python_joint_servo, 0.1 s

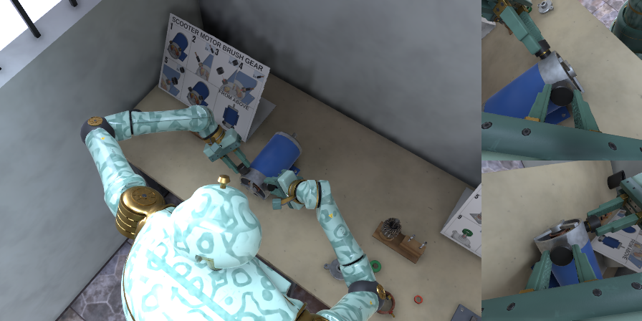R joints 48 14 -56 106 -144 85 53, 407 98 906, 0 71 -70, 18 69 70, 33. L joints 63 72 -73 113 131 -62 -97, 406 215 906, 0 -71 -70, -68 52 -52, 33. Torso joints 305. Base. Camera -27 -200 2143, 32 31 -89, 61 -79 -6
right.servo_j([0.836, 0.242, -0.982, 1.854, -2.509, 1.479, 0.930])
right.gripper.move(0.033)
left.servo_j([1.095, 1.249, -1.280, 1.980, 2.289, -1.078, -1.694])
left.gripper.move(0.033)
torso.move(0.305)
base.move(0.000, 0.000, 0.000)

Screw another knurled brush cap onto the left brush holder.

right.servo_j([0.767, 0.197, -0.900, 1.856, -2.594, 1.566, 1.328])
right.gripper.move(0.023)
left.servo_j([1.039, 1.244, -1.213, 1.983, 2.270, -1.096, -2.110])
left.gripper.move(0.023)
